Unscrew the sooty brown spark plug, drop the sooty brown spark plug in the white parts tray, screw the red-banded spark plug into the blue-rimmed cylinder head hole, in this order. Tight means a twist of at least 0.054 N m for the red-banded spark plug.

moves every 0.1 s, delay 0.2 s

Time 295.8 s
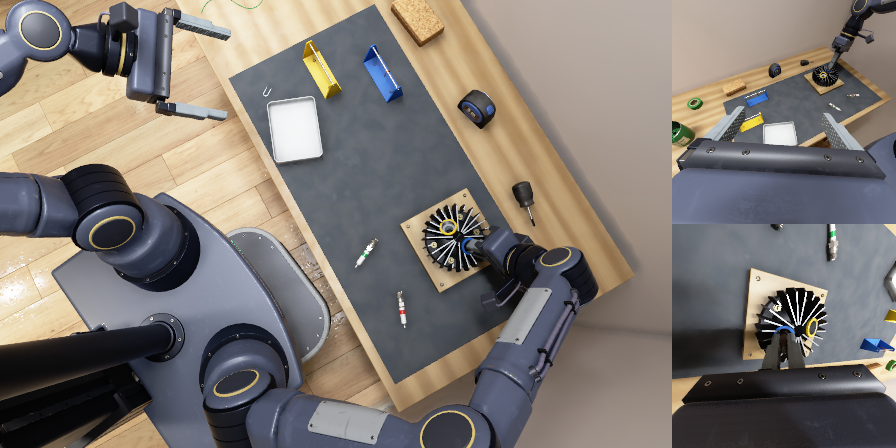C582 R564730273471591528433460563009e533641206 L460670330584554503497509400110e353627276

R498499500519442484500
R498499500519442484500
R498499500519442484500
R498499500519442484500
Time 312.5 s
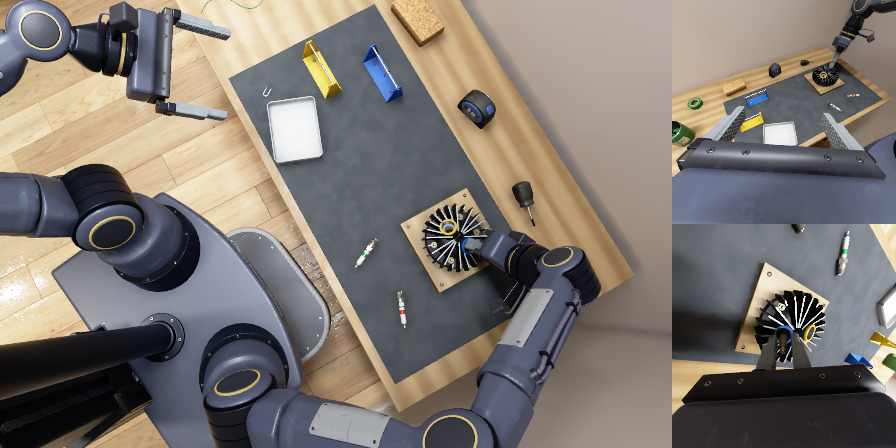C582 R564729273469591527426459553019e534643205 L459670330584554503498509400110e353627276

R499499499480558517500e494494511
R500499499481558517500
R499499499481558517500
R499499499480559517500
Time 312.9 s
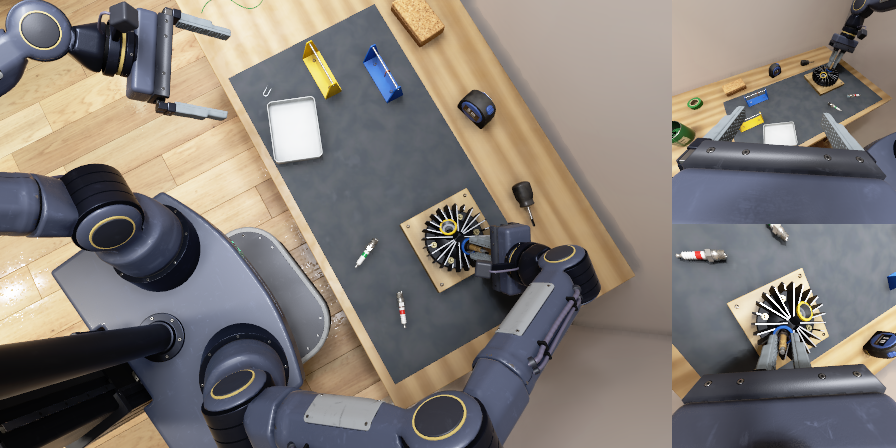C582 R564729273469591527500472596019e531639210 L459670330584554503498509400110e353627276

R499499500480559517500
R499499500481558517500
R499499500481558517500
R499499499481557517500
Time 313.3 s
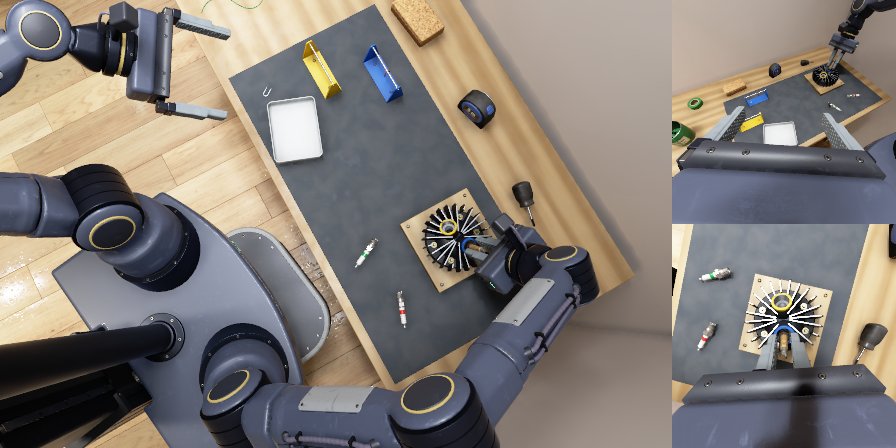C582 R564729273470591527575506566019e528637216 L459670330584554503498509400110e353627276

R499499499481557517500
R499499499481557517500
R499500499480558517500
R499500500482553516481
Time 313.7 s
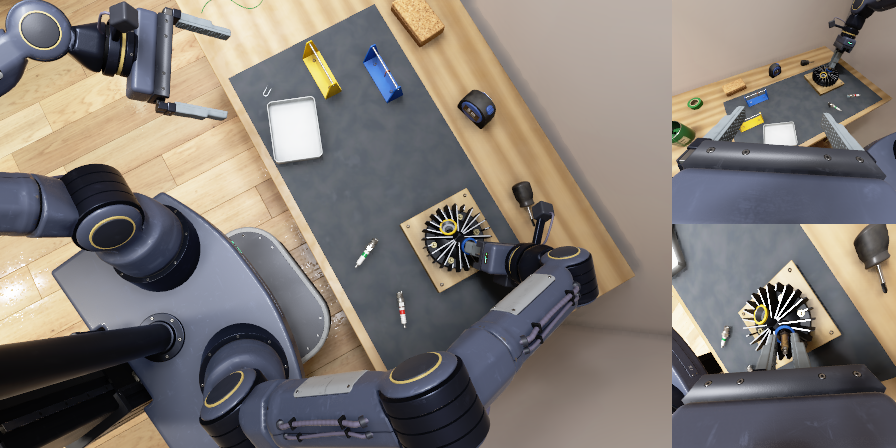C582 R564729273469591527592535486019e525635222 L459670330584554503498509400110e353627276

R500499500488534510500
R500499499495515504500
hold
hold
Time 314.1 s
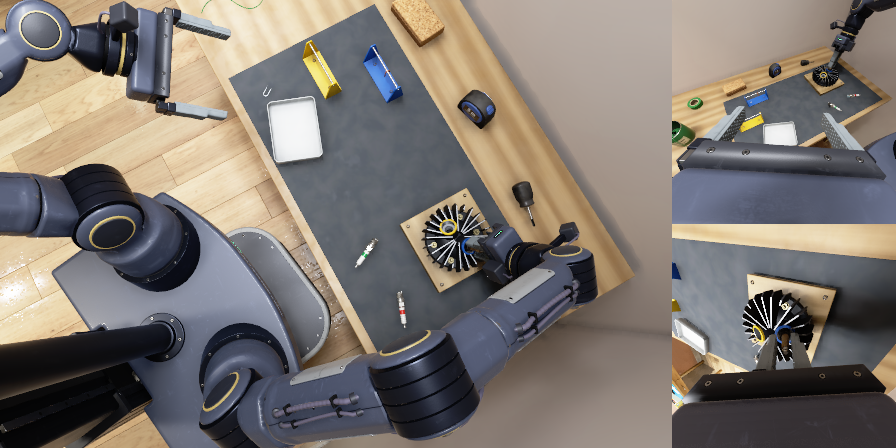C582 R564729273469591527559540430019e522634228 L459670330584554503498509400110e353627276

hold
hold
hold
R498499500508477493500
R498499500516454487500
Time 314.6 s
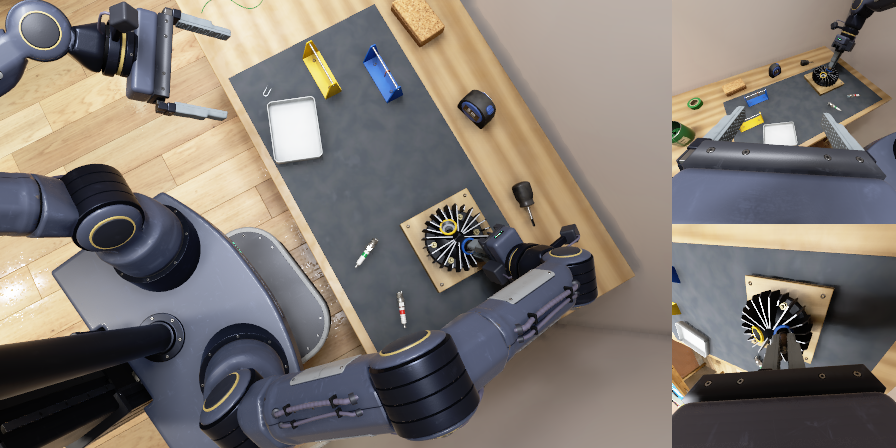C582 R564729273470591527558540429009e522634228 L459670330584554503497509400110e353627276

R498499500519443484500e509502482
R498499500520442483500
R498499500520442483500
R498499500519442484500
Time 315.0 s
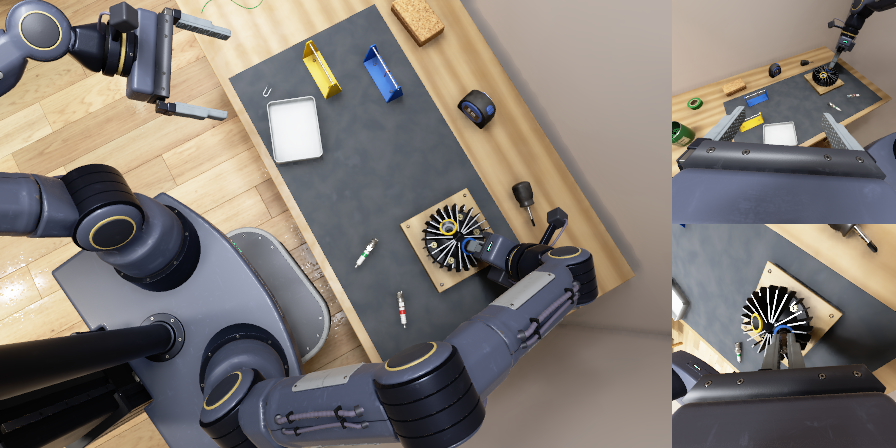C582 R564729273470592527589537474009e524634223 L459670330584554503497509400110e353627276

R498499500520441484500
R498499500520441484500
R498499500520441484500
R498499500519442484500
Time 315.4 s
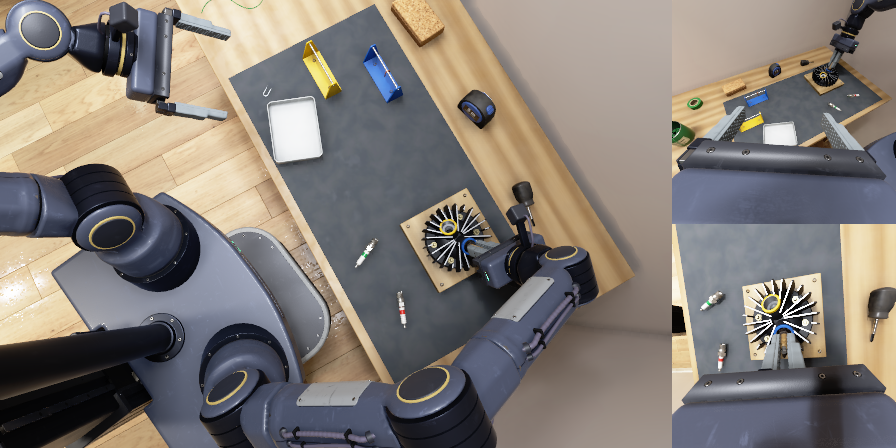C582 R564729273471592527582510556009e527636217 L459670330584554503497509400110e353627276

R498499500519441484500
R498499500519442485500
R498499500519441484500
R498499500519441484500
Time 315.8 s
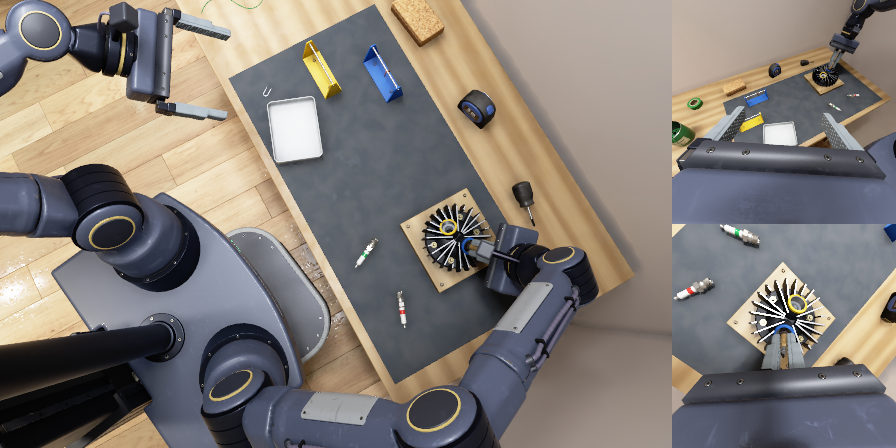C582 R564729273471592527513476596009e530638211 L459670330584554503497509400110e353627276

R498499500519441484500e510513486
R498499500519442484500
R498499500518443484500
R498499500519441484500
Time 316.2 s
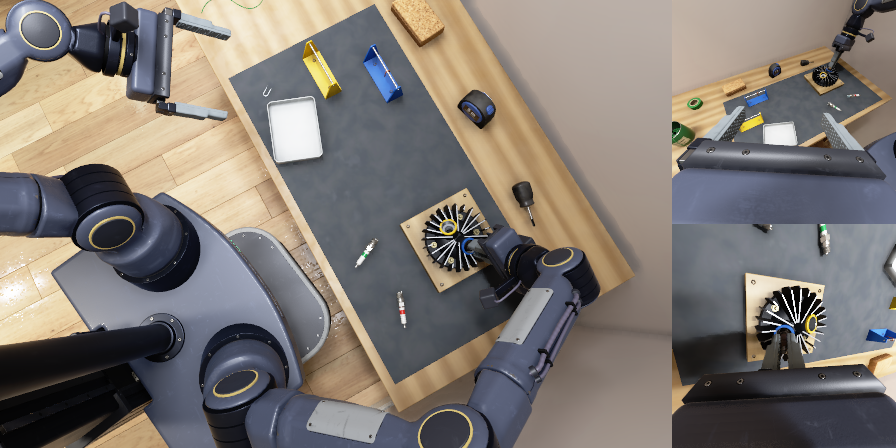C582 R564729273471591528433460562009e533641206 L460670330584554503497509400110e353627276

R498499500519442484500
R498499500519441483500
R498499500519442483500
R498499500519442484500
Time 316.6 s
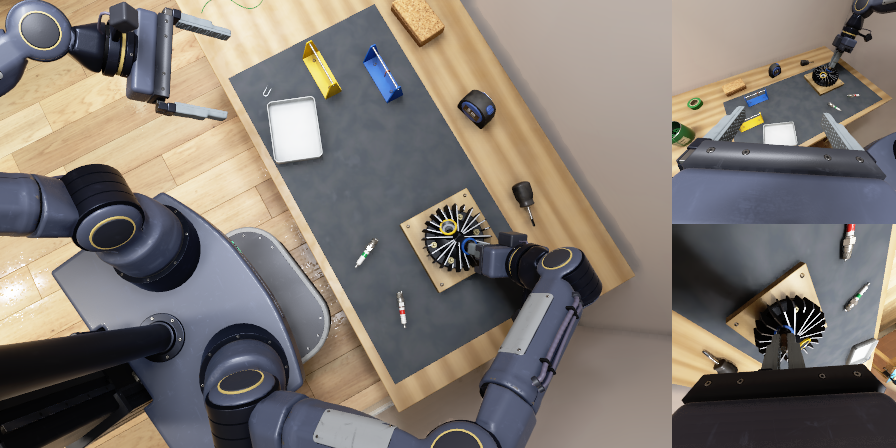C582 R564729273470591527405474483009e536646201 L460670330584554503497509400110e353627276

R498499500519442484500e510518489
R498499500519442484500
R498499500520441484500
R498499500519442484500
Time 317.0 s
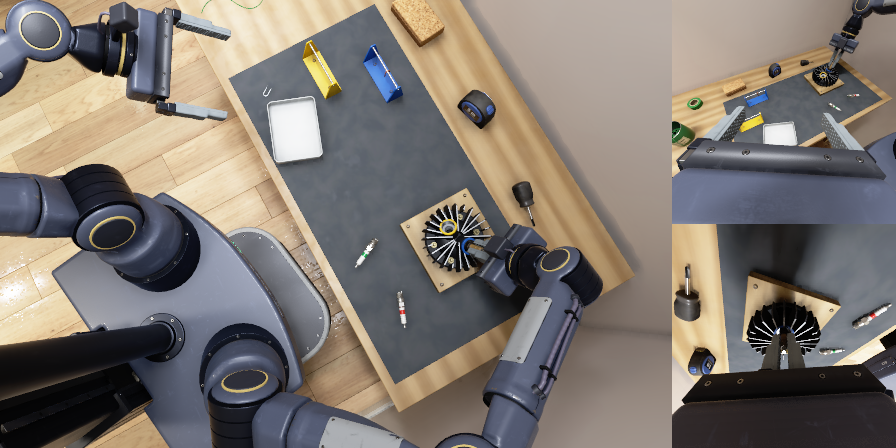C582 R564729273470592527447508415009e539651196 L459670330584554503497509400110e353627276

R498499500519442484500
R498499500518446485514
R498499500512463490510
hold
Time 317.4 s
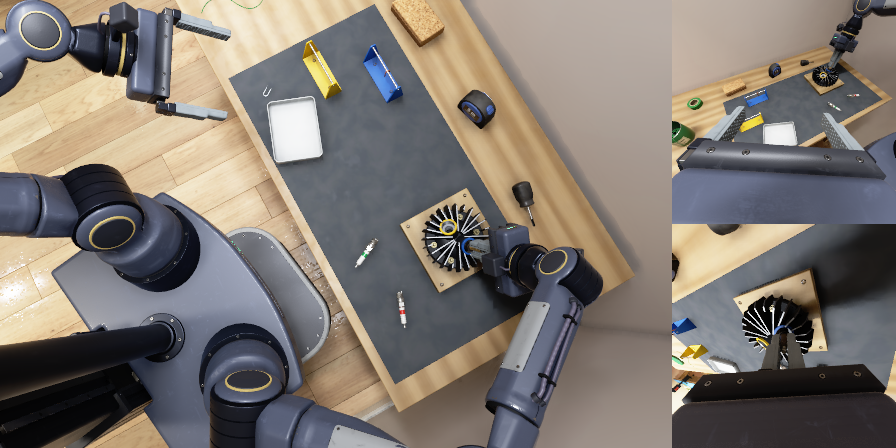C582 R564729273470592527529536411009e542658192 L460670330584554503497509400110e353627276

hold
hold
R499499500500500501500
R499500500499504502500
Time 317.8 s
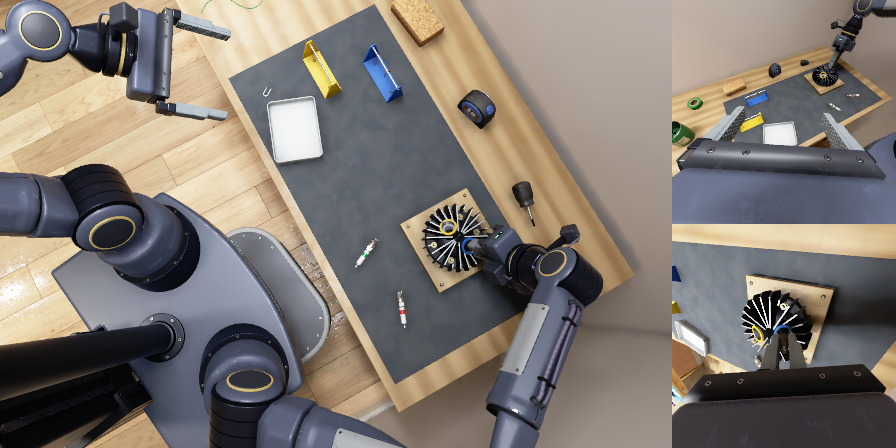C582 R564729273470591527559540430018e543661191 L459670330584554503497509400110e353627276

R499500500492523507500
R499499499485544513500e496489505
R499498499481555516500
R500499499480558517500
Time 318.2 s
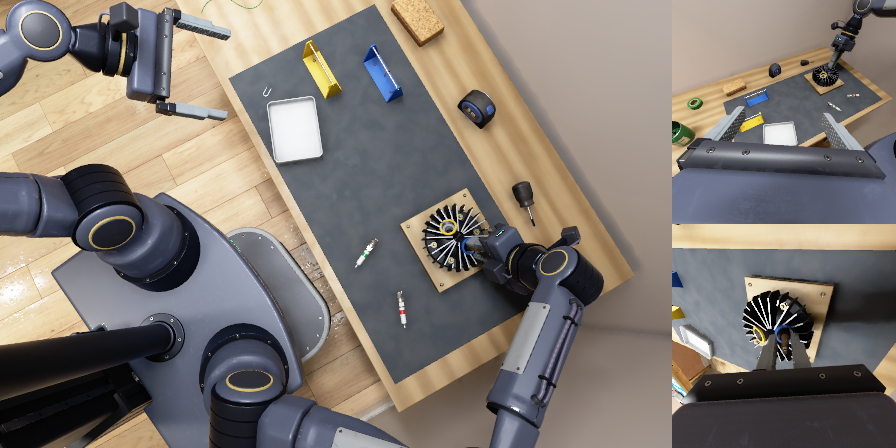C582 R564729273469591527548540422019e543660192 L460670330584554503498509400110e353627276

R500499500481557517500
R499499500481558517500
R499499499481557517500
R499499499480558517500
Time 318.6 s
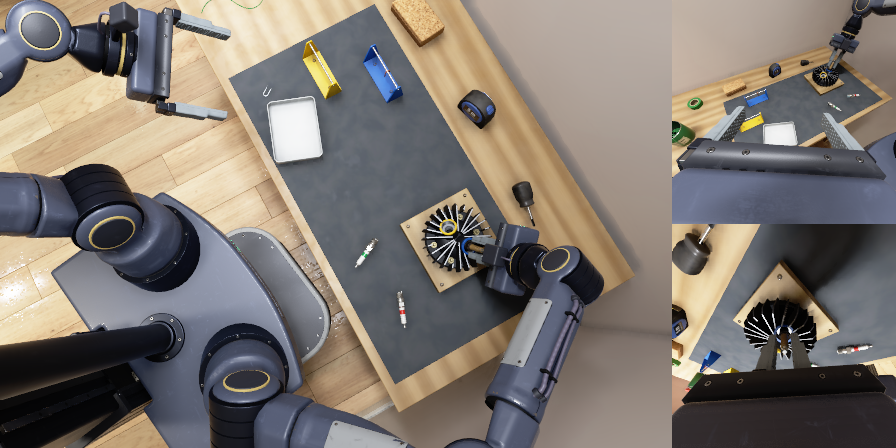C582 R564729273469591527468517407019e540654195 L459670330584554503498509400110e353627276

R499499499480557517500
R499499500480557517500
R499499500480559517500e494490511
R499499500481557516500
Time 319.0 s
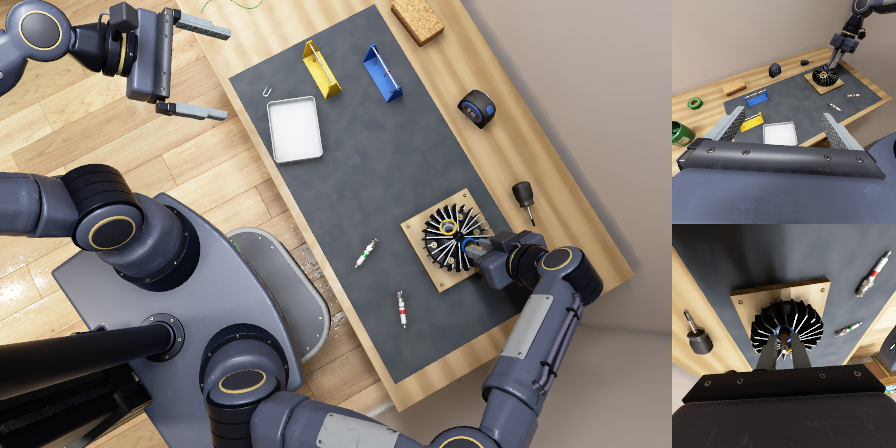C582 R564729273469591527410482460019e537647200 L460670330584554503498509400110e353627276

R499499499481557517500
R499499499481557517500
R499499499480558517500
R499499499480558517500
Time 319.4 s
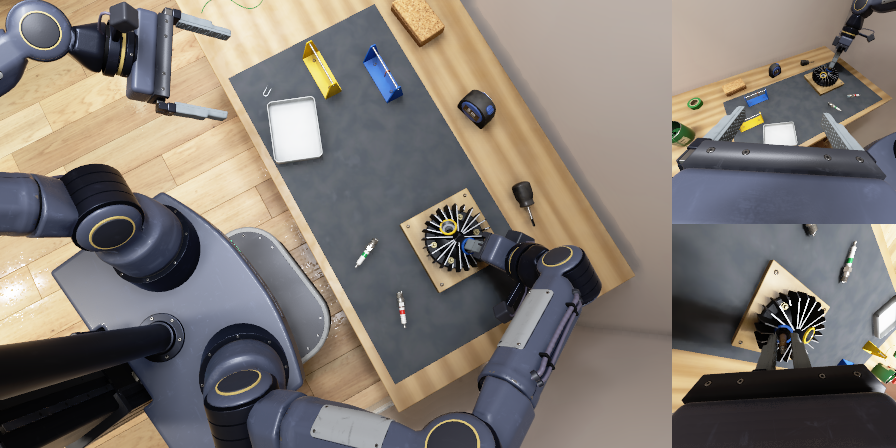C582 R564729273470591527420460544019e534643204 L459670330584554503498509400110e353627276

R500499500481558517500
R499499500481557517500
R499499499481558517500
R499499499481557516500
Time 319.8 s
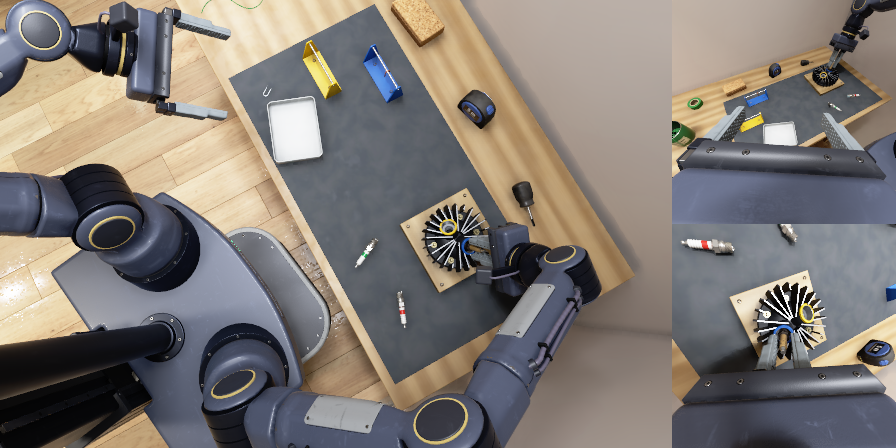C582 R564729273469591527490469594019e531639210 L459670330584554503498509400110e353627276

R499499499481558517500
R499499500481557517500
R500499500481557517500
R499499500480559517500e494497512
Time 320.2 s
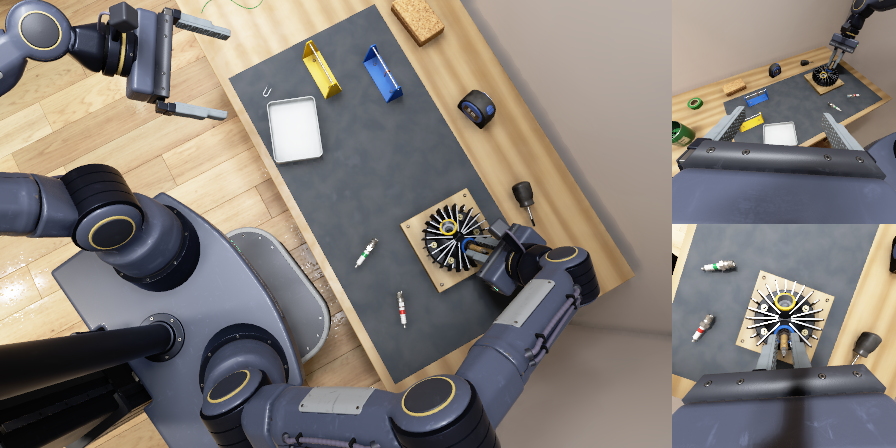C582 R564729273469591527568501573019e528636216 L459670330584554503498509400110e353627276

R499499499480559517500
R499499499481558517500
R499499499481557517500
R499500500482554516481
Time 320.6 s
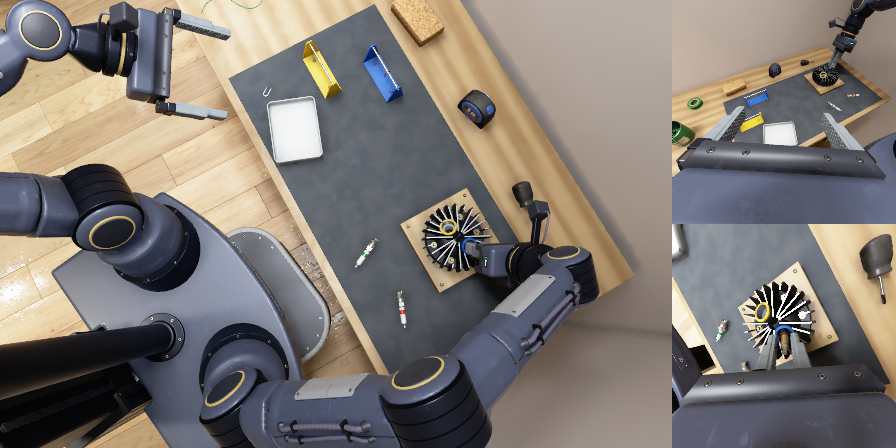C582 R564729273470591527594533497019e525635221 L459670330584554503497509400110e353627276

R499500500488534510500
R499499499495514504500
hold
hold
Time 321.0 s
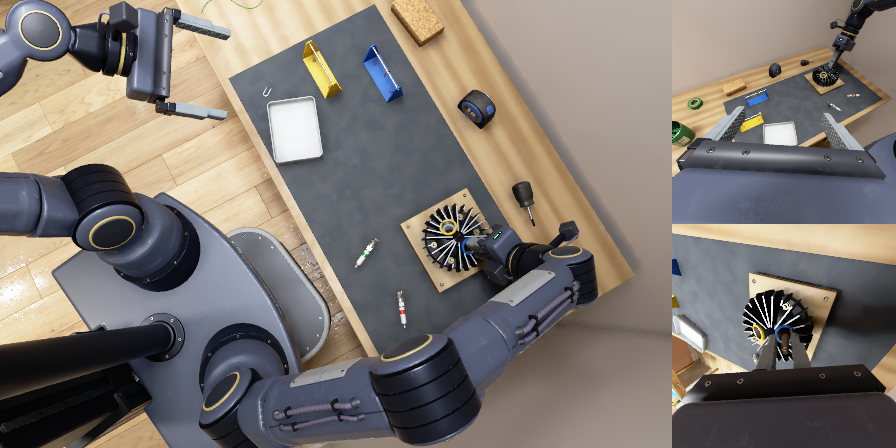C582 R564729273469591527560541431016e523634227 L459670330584554503498509400110e353627276

hold
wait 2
R499498500508477493500
R499498500516454487500
R499498500520442483500
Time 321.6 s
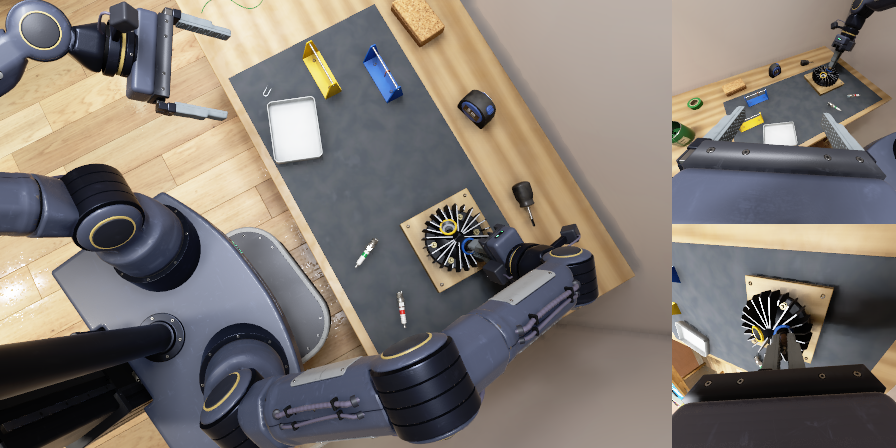C582 R564729273470591527558540429009e522634227 L460670330584554503497509400110e353627276

R498498500520442483500
R498498500520441483500
R499498500520441484500
R498498500520442484500
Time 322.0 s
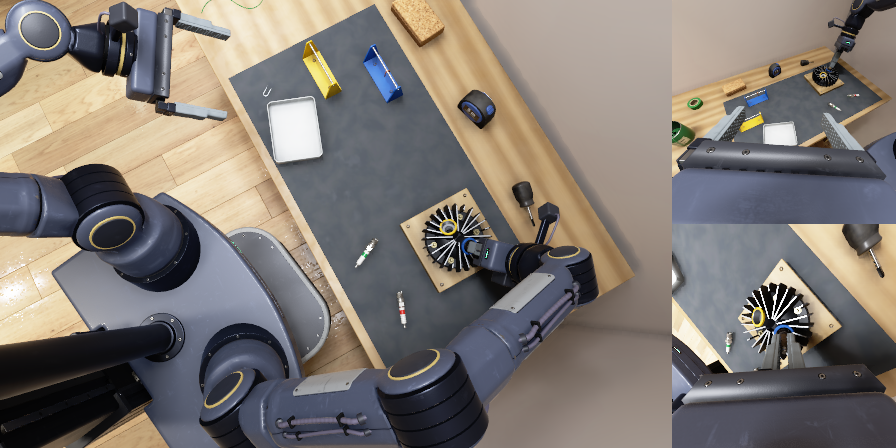C582 R564729273470592527595532495009e525635222 L459670330584554503497509400110e353627276

R498498500520441484500
R498498500520441484500
R498498500520442484500
R498498500519442485500e511510484
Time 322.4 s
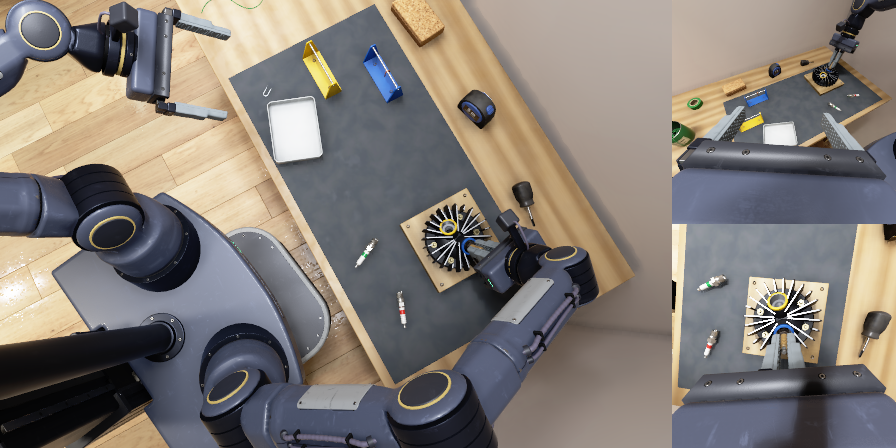C582 R564729273471592527569501573009e527636216 L459670330584554503497509400110e353627276

R498498500519442485500
R498498500519442485500
R498498500519441484500
R499498500519442484500
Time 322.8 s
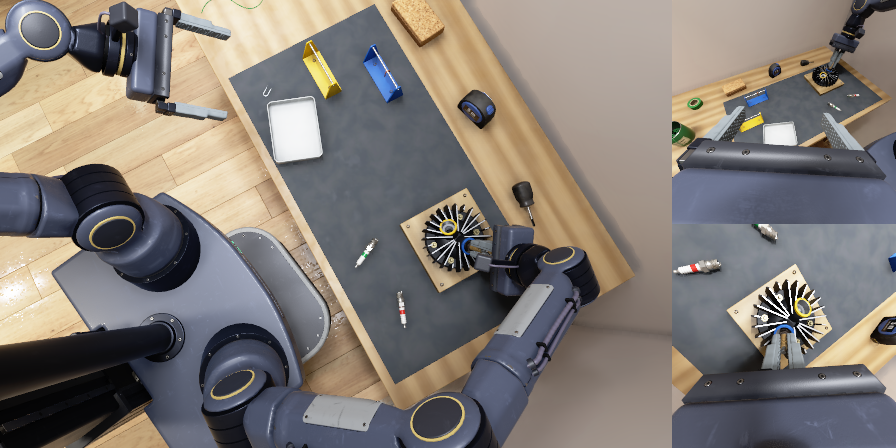C582 R564729273471592527492469595009e531639209 L460670330584554503497509400110e353627276

R499498500519441484500
R498498500519441483500
R498498500519442483500
R498498500519442484500
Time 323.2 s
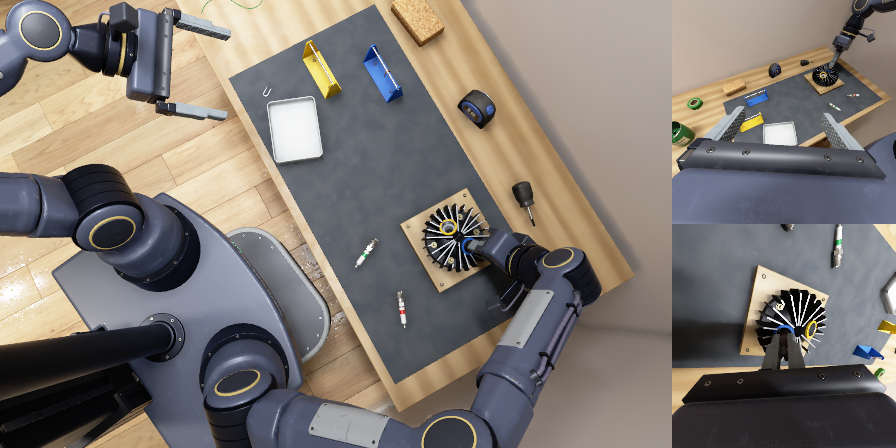C582 R564729273470591527420460545009e534643204 L459670330584554503497509400110e353627276

R498498500519441484500
R498498501519442484500
R498498501519441484500e509517488
R498498500519442484500
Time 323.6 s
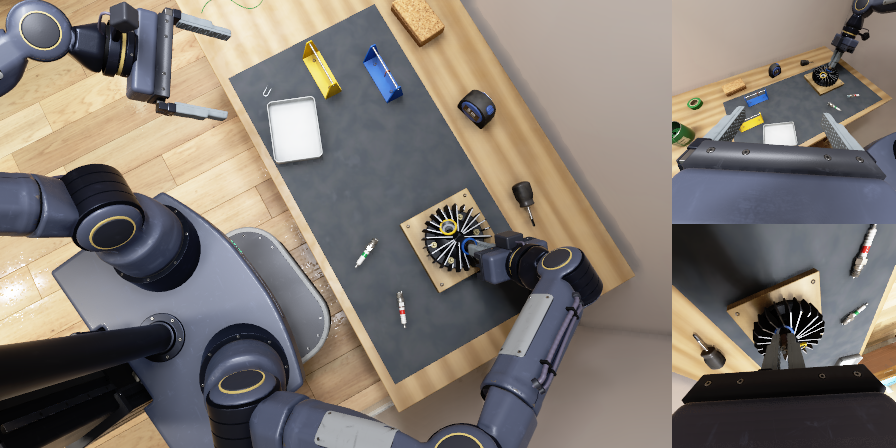C582 R564729273470592527409482462009e537647199 L460670330584554503497509400110e353627276

R498498500520441484500
R498498500519442484500
R498498500519442484500
R498498500519442484500
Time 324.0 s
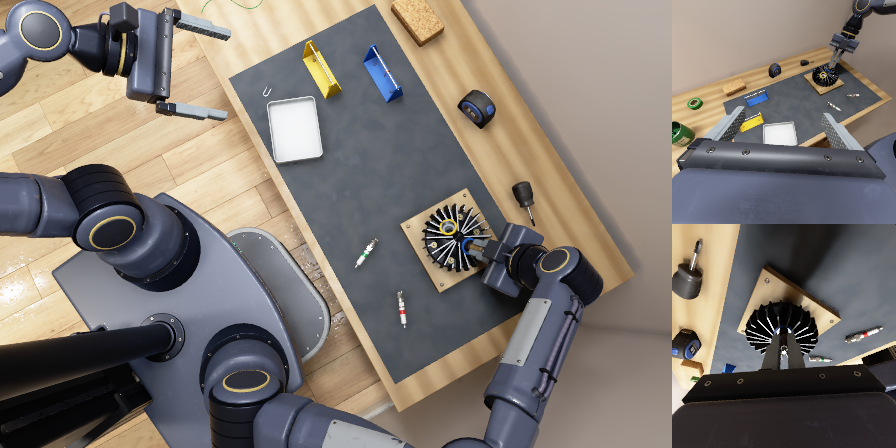C582 R564729273470592527468517407009e540653195 L460670330584554503497509400110e353627276

R498498500518446485514
R498498500512464491510
hold
R499500499500497500500
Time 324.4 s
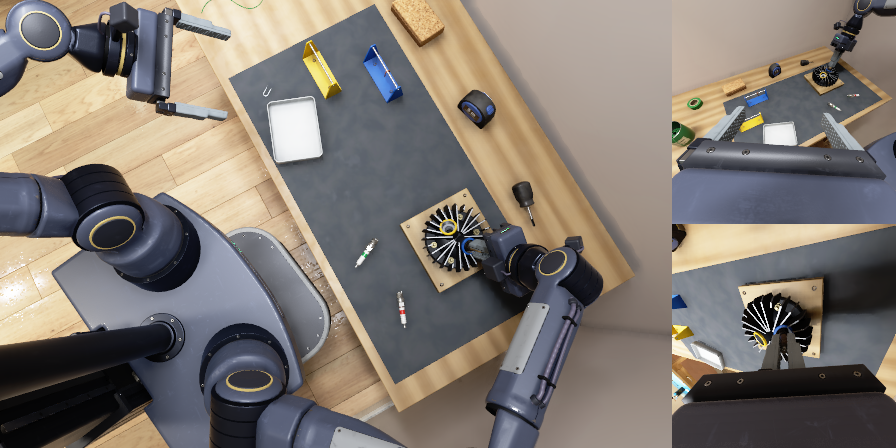C582 R564728273471592527549539422009e542659191 L460670330584554503497509400110e353627276

hold
R499500500
R499499500499504502500
R499499500493523507500
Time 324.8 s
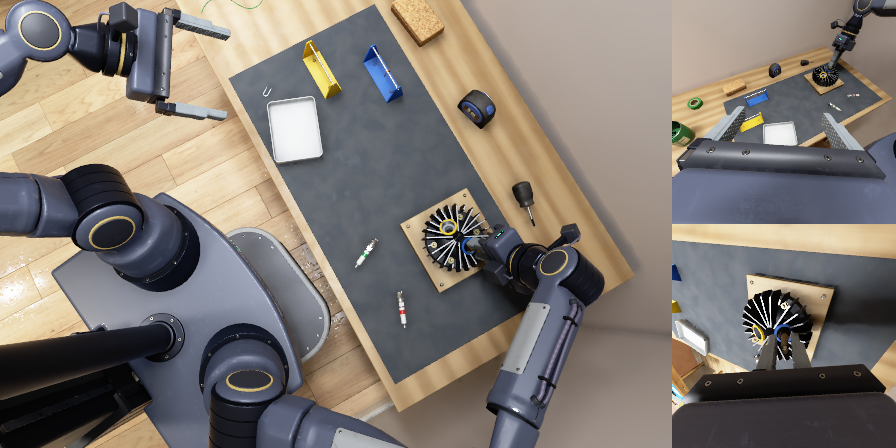C582 R564728273470591527559540430019e543661191 L459670330584554503498509400110e353627276

R499499499485544513500e496489504
R498499499481556516500
R499499499480558517500
R499499500481557517500
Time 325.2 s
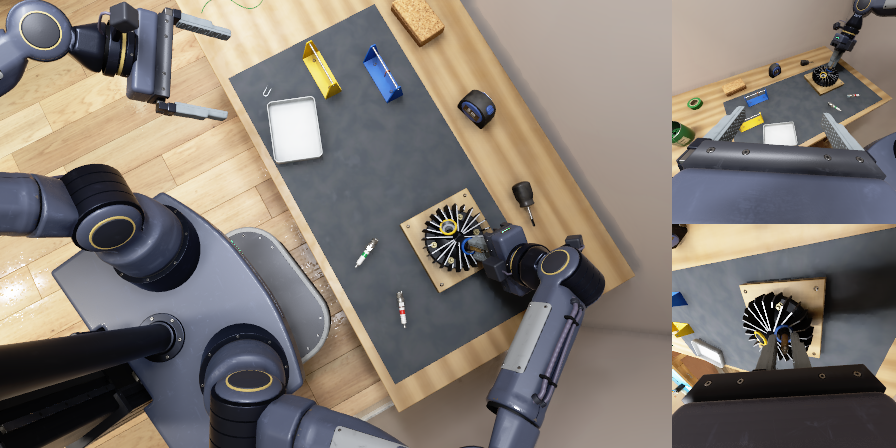C582 R564728273469591527532537413019e542659192 L460670330584554503498509400110e353627276

R500499500481557517500
R499499500481557517500
R499499499480559517500
R499499499480558517500
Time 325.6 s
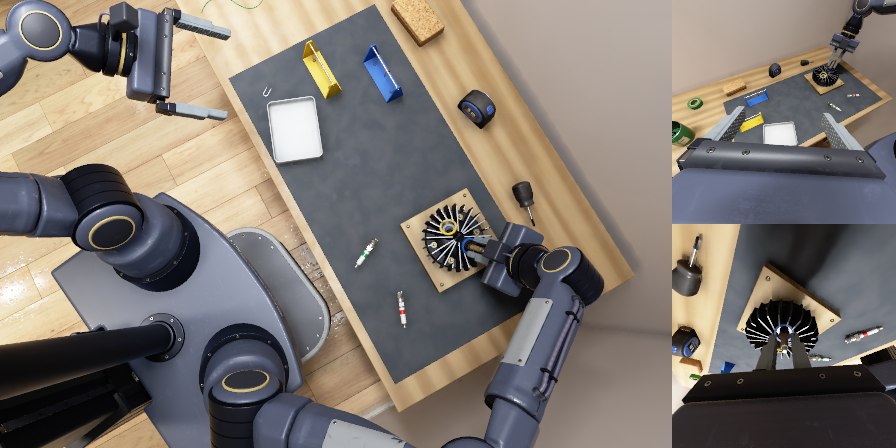C582 R564728273469591527450509414019e539652196 L460670330584554503498509400110e353627276

R499499499480558517500
R500499500480558517500
R499499500481558517500e494491510
R499499500481557517500
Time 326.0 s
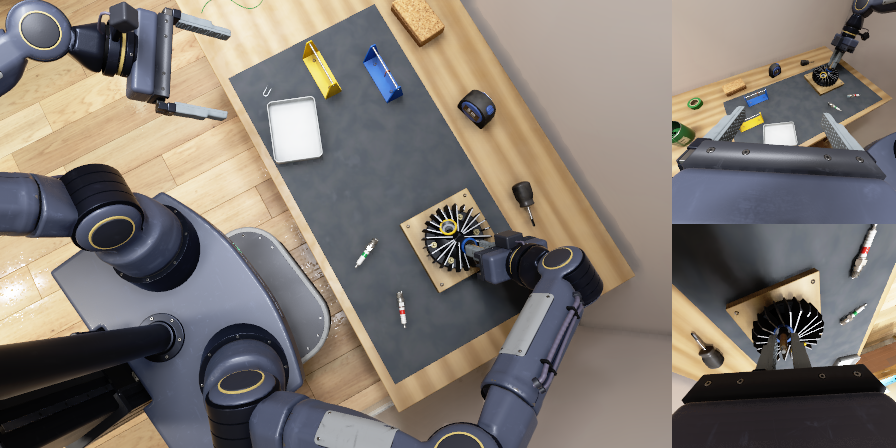C582 R564728273469591527405474481019e536646201 L459670330584554503498509400110e353627276

R499499498481557517500
R499498499480558517500
R499499499480558517500
R499499500481558517500
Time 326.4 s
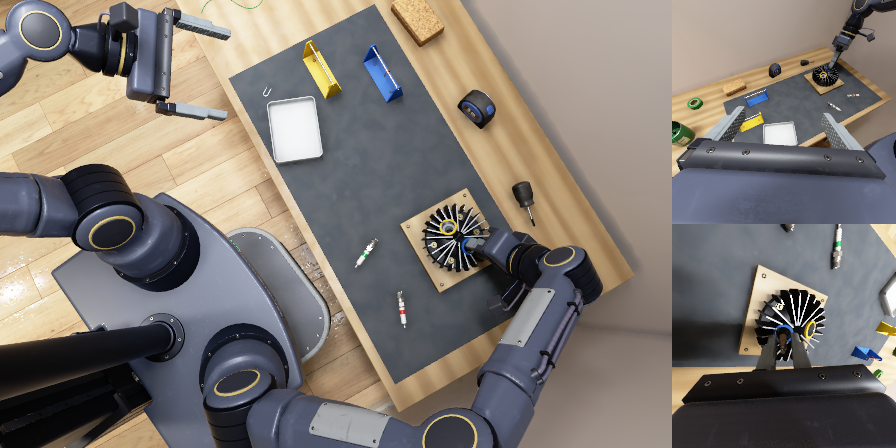C582 R564728273470591527433459562019e533642206 L460670330584554503498509400110e353627276

R499499500481558517500
R499499500481558517500
R499499500481557517500
R499499499481558517500
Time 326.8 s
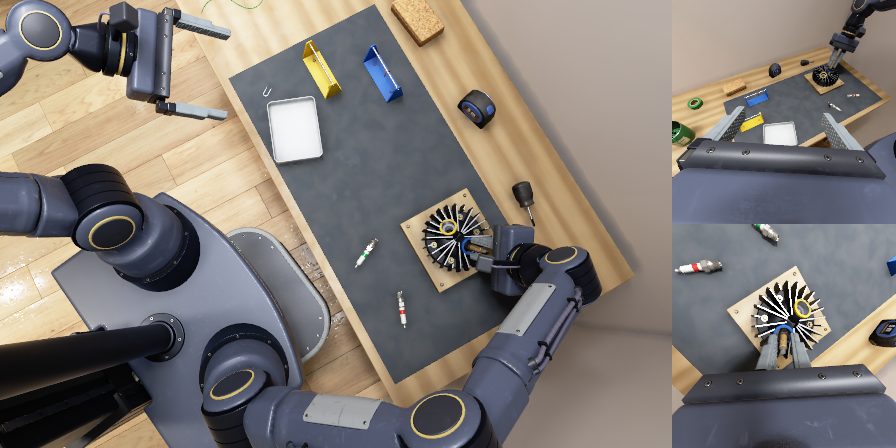C582 R564728273469591527512475596019e530638211 L459670330584554503498509400110e353627276

R499499499480558517500
R499499499481557517500e494497511
R499499500481557517500
R499500499480559517500
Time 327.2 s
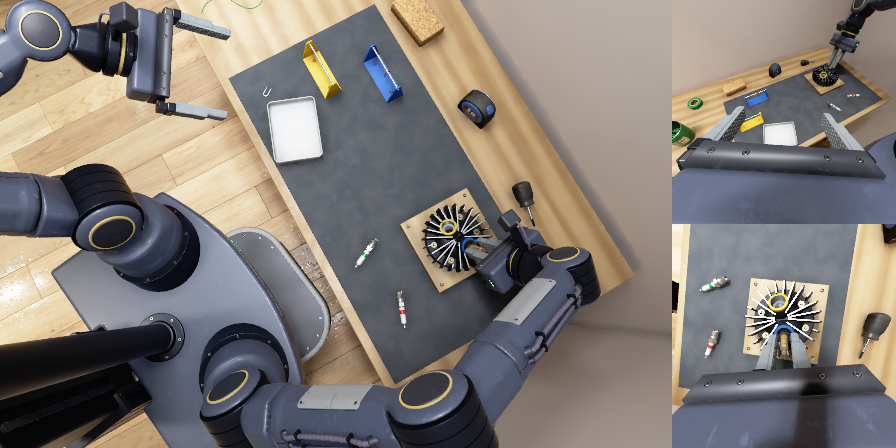C582 R564728273469591527581510557019e527636217 L459670330584554503498509400110e353627276

R499499500480558517500
R499499499481557517500
R500499499482555516481
R499500499488536510500
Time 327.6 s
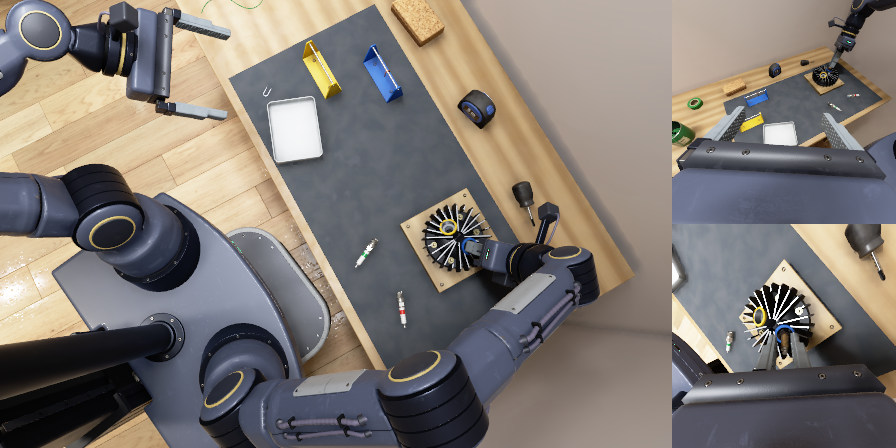C582 R564728273469591527590537476019e524635223 L459670330584554503498509400110e353627276

R499500500495514504500
hold
R500499499500500500500
hold
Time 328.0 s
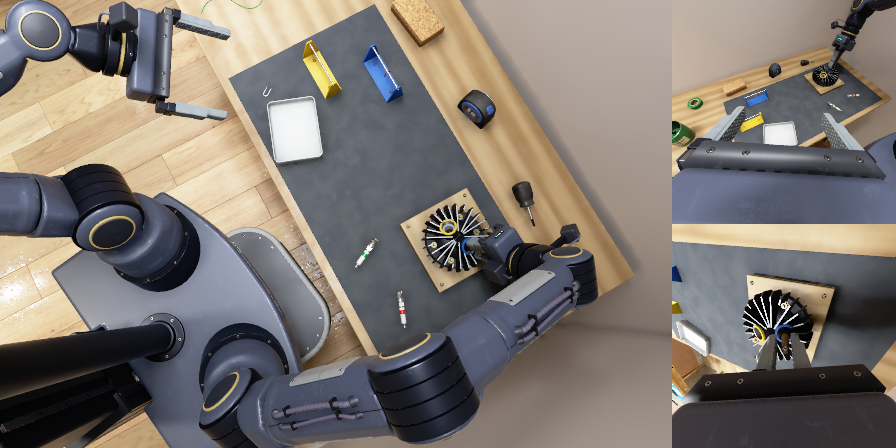C582 R564728273469591527558541429018e522634227 L459670330584554503498509400110e353627276

hold
hold
R499498500508477493500
R499498500516454487500
R499498500519443483500
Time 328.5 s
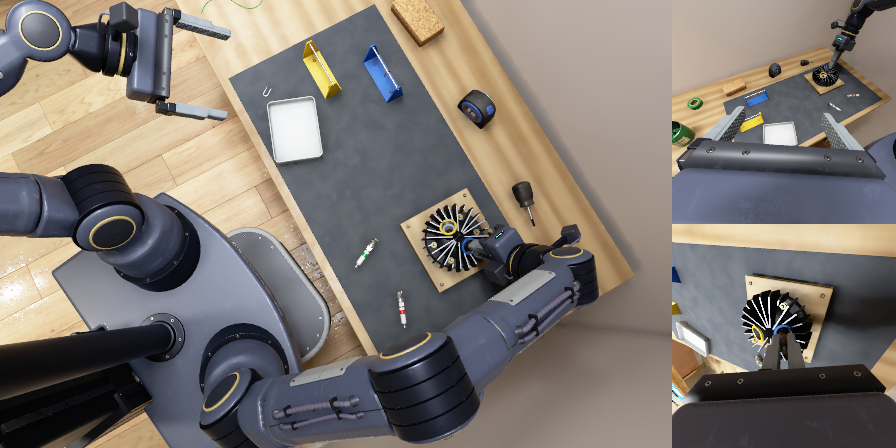C582 R564729273470591527558540429009e522634227 L459670330584554503497509400110e353627276

R499498500519443483500
R499498500520442484500
R499498500520442484500
R498498500520442484500
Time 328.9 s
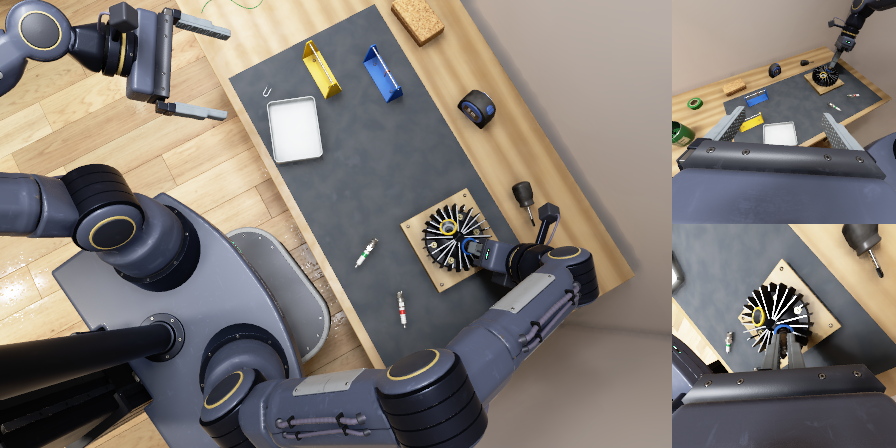C582 R564728273470592527595532495009e524635222 L459670330584554503497509400110e353627276

R498498500520441484500e510506483
R498498500520441484500
R498498500520442484500
R498498500520441484500
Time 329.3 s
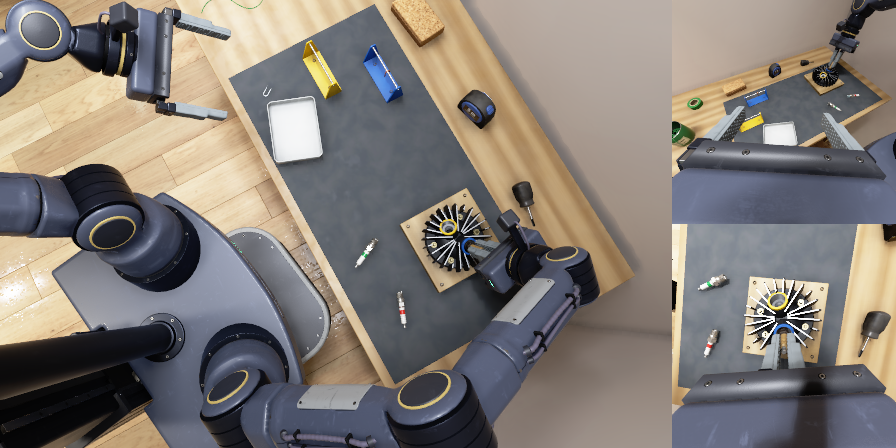C582 R564728273471592527569501573009e527636215 L459670330584554503497509400110e353627276

R498498500519441485500
R498498500519441485500
R498498500519442484500
R498498500519442484500
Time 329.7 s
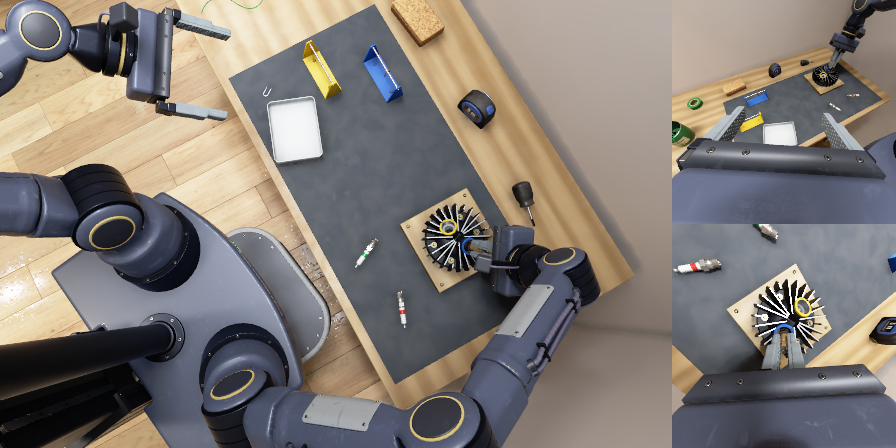C582 R564728273471592527491469595009e530638210 L459670330584554503497509400110e353627276

R498498500519441484500
R498498500519442484500e510514487
R498498500519441483500
R498498500519441483500
